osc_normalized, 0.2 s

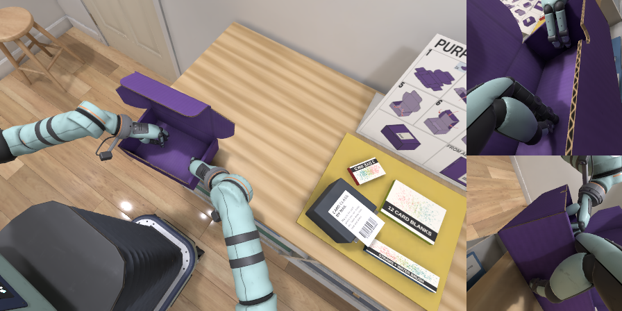R 460 -108 820, 39 20 -90, -9 98 18, 6, tips 12 30 103, 17 47 104, 4 49 103. L 449 49 814, 11 -10 -99, -72 68 -15, 0, tips 10 -37 101, 19 -39 105, 2 -42 104. Base. Camera 328 -293 1440, 32 20 -93, 56 -83 1

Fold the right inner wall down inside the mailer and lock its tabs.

[-0.002, 0.001, -0.003, 0.000, 0.000, 0.000, 1.00, -0.007, 0.021, -0.009, 0.002, 0.004, 0.000, -0.001, 0.012, 0.011, 0.000, 0.000, 0.000, 0.000, 0.000, 0.000, 1.00, 0.000, 0.000, 0.000, 0.000, 0.000, 0.000, 0.000, 0.000, 0.000, 0.000, 0.000, 0.000]
